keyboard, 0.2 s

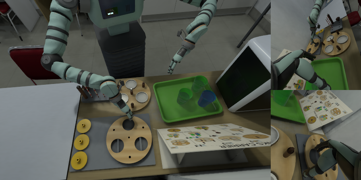R -81 685 278, -2 100 0, 64 1 -77, 67, tips 13 -1 105, 20 80 105, 6 79 105. L 194 553 490, 0 100 0, 65 0 76, 81, tips 13 10 103, 18 -89 104, 3 -89 105. Base. Camera 756, -4 85 53, 100 4 0

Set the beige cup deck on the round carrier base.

R> d14 f4 s42 e2
